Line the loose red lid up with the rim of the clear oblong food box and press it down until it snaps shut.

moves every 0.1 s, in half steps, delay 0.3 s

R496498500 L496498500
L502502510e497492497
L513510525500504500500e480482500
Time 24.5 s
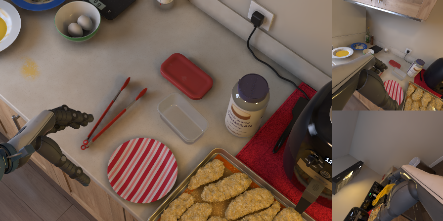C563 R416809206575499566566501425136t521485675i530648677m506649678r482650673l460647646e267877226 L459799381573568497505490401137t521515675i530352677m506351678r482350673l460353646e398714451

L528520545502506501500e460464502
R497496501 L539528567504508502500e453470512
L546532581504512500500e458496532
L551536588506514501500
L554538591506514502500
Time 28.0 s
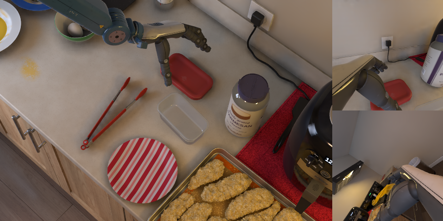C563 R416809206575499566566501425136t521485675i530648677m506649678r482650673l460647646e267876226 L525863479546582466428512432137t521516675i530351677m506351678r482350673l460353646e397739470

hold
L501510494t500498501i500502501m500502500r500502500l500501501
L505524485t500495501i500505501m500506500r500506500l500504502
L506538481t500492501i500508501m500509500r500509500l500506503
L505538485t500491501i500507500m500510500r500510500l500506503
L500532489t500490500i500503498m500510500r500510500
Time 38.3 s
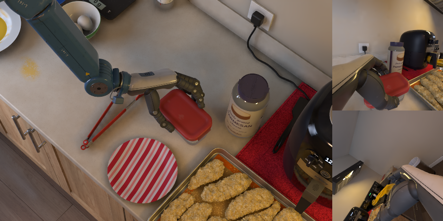C563 R416809206575499566566501425136t521485675i530648677m506649678r482650673l460647646e267876226 L522860434557571458422529444091t524489677i530379678m505376678r482380673l461376656e407734458

L504498500498500510500
L503500499497500512500
L502500501498500510500
L502502501500500511500
L502504501499500508500
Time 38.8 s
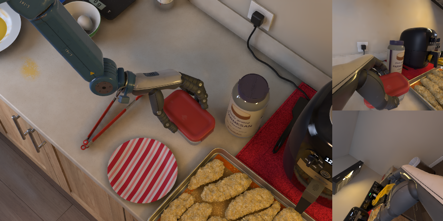C563 R416809206575499566566501425136t521485675i530648677m506649678r482650673l460647646e267876226 L524861434554573457421526444091t524489677i530379678m505376678r482380673l461376656e408734457

L500506500499500506500
L499508502
hold
Li500501500
Lt497489499
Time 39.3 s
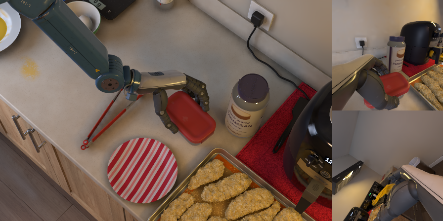C563 R416809206575499566566501425136t521485675i530648677m506649678r482650673l460647646e267876226 L525863434547576456419517444091t524489677i530379678m505377678r482380673l461376656e408734456

hold
L496502498
Lt497492500m500506500l500497499
L496498500t499497500m500502500l500499500
L496494500t500501500i500499500m500499500r500499500
L496494500
L496494500t500501500i500498500r500499500l500499500
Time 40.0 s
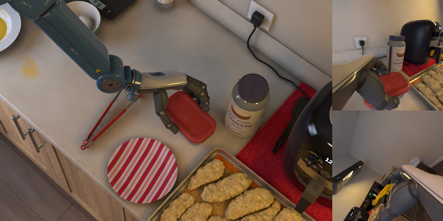C563 R416809206575499566566501425136t521485675i530648677m506649678r482650673l460647646e267876226 L525863434547577456419518444091t525490676i530379678m505376678r482380673l462375656e409734456

Lt500501500i500498500m500499500r500498500
Lt500503500i500496500m500497500r500496500l500497499
Lt499507500i500493500m500493500r500492500l499492497
L496492500t498508500i500491500m500492500r500490500l499489496
L496476498t498506500m500495500e495494502
L495458496t498502500m500499500l499495498e490476493
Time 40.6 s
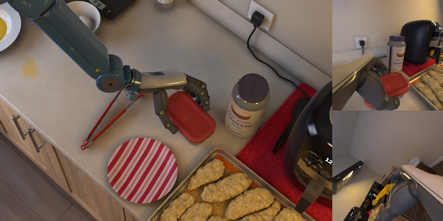C563 R416809206575499566566501425136t521485675i530648677m506649678r482650673l460647646e267876226 L525863434547577456419518444098t525493676i530375678m505373678r482376673l462373655e408733456

L488442482497496507500e492448468
L478438464495492515500l500501500e497428437
L473452442493488521500e508424410
L468480434493486525500e521436396
L471508442495490522500l501502501e528464414
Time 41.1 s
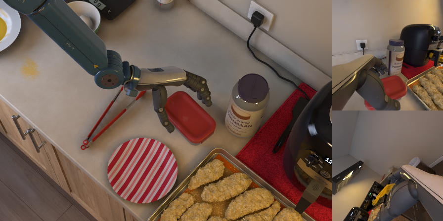C563 R416809206575499566566501425136t521485675i530648677m506649678r482650673l460647646e267876226 L524855432546577456420514442111t522500676i530368678m505367678r482367673l460365652e406727454

L478524460496494514500
L486528483497498507500l500501501
L493524497497500503500l499498499
L497518501495502502500
L496526498491502505500l500498499
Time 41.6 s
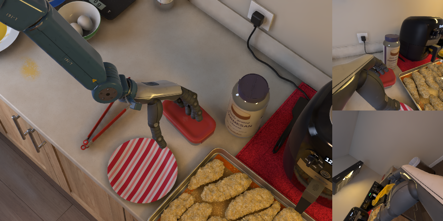C563 R416809205575499566566501425136t521485675i530648677m506649678r482650673l460647646e267876226 L517854419537582456425499434111t522500676i530368678m505367678r482367673l461367653e409713434

L498532499489500506500r497499500
L499538497486500507500
L499544497483502510500r496498501
L497548497482504512500r495498502
L497552497482504512500r492499503
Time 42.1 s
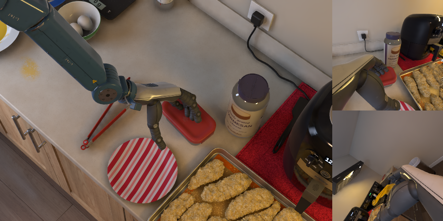C563 R415808205575498566566501425136t521485675i530648677m506649678r482650673l460647646e267876226 L517856419538581455425498434111t522500676i530368678m506367678r486368671l462369653e411716435

L498554495479504513500r490499504
Lr489499504
Lr489499505
L499554497r488499505
Lr487499505
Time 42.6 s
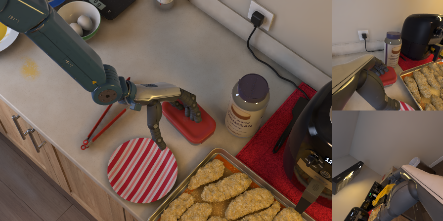C563 R415809205575498566566501425136t521485675i530648677m506649678r482650673l460647646e267876226 L517856420538581455426498433111t522500676i530368678m506367678r488368670l462369653e412717435

L499550497r486497505
L498540495479504513500r485497505
L498528490484504511500r487496505
L498512484490504509500r486496503
R503498503 L498496484491504507500r488497502
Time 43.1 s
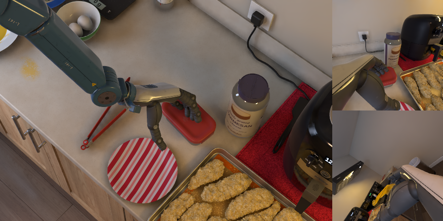C563 R415809205575498566566501425136t521485675i530648677m506649678r482650673l460647646e267876226 L517856419539581457426500433111t522500676i530368678m506367678r486369672l462369653e413717433

L496476489489504506500r490497501e476490535
R496494505 L491454500r492498500
R491492505 L480426511r498500499
L466410522r506502498
L456410536r508503498
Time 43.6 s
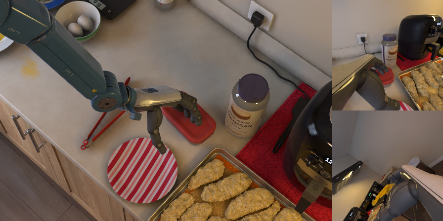C563 R417809205575499566566501425136t521485675i530648677m506649678r482650673l460647646e267877226 L517853416538583459425502434111t522500676i530368678m505367678r473362675l460369654e412711425

L449422552r506503499
R500500500 L445438566r505503499
L442452573
L442460573
R497498501 L445466568
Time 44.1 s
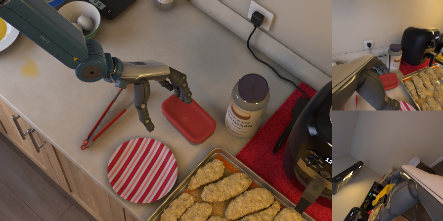C563 R415809205575499566566501425136t521485675i530648677m506649678r482650673l460647646e266876226 L508833425537582456425498434111t522500676i530368678m505367678r480365673l462369653e394699434

R494500498 L457474553
L469484537
L483492519
hold
hold
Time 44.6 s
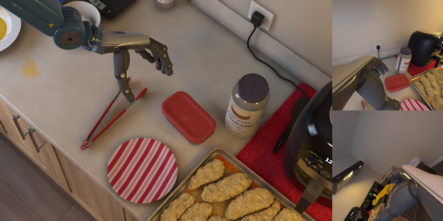C563 R416808206575499566566501425136t521485675i530648677m506649678r482650673l460647646e267876226 L495825441537582455425498434111t522500676i530368678m505367678r482367673l462369653e374695448

hold
L496496500
hold
L496496500
R498498499 L496496500
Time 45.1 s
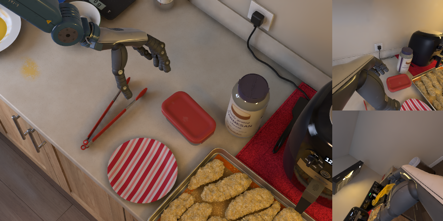C563 R416809206575499566566501425136t521485675i530648677m506649678r482650673l460647646e267876226 L494824443536582456424498435111t522500676i530368678m505367678r482367673l462369653e372695450

L496496500
L496496500
R496498500
hold
hold
hold
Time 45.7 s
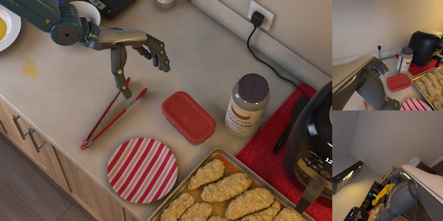C563 R416809206575499566566501425136t521485675i530648677m506649678r482650673l460647646e267876226 L494824443536582456424498435111t522500676i530368678m505367678r482367673l462369653e372694450

hold
hold
hold
hold
hold
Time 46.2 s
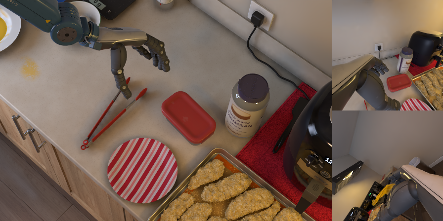C563 R416809206575499566566501425136t521485675i530648677m506649678r482650673l460647646e267876226 L494824443536582456424498435111t522500676i530368678m505367678r482367673l462369653e372694450

done
